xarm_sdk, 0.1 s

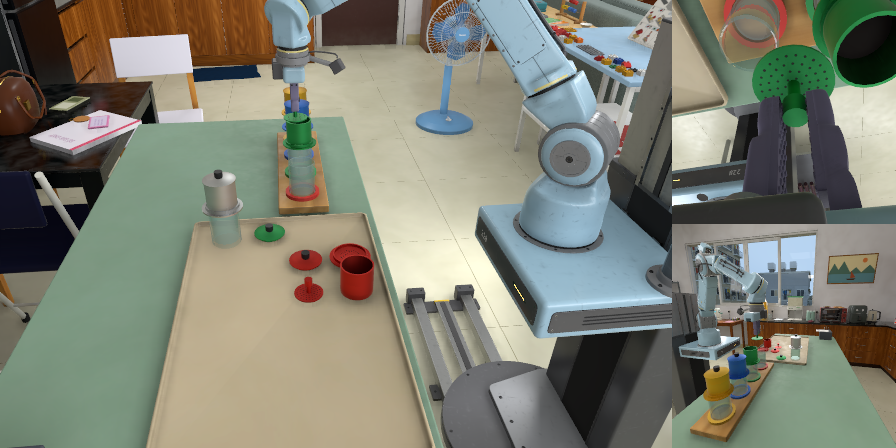R 556 -266 1034, 0 -1 -100, -1 -100 1, 12. Base. Camera 587 825 1428, -9 -84 -54, -99 11 0
arm.set_servo_cartesian([555.7, -265.9, 1033.9, 179.6, -0.2, -0.8])
arm.set_gripper_position(145)
base.move(0.0, 0.0, 0.0)

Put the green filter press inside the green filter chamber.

arm.set_servo_cartesian([549.1, -308.7, 1029.5, 179.5, -0.2, -0.9])
arm.set_gripper_position(0)
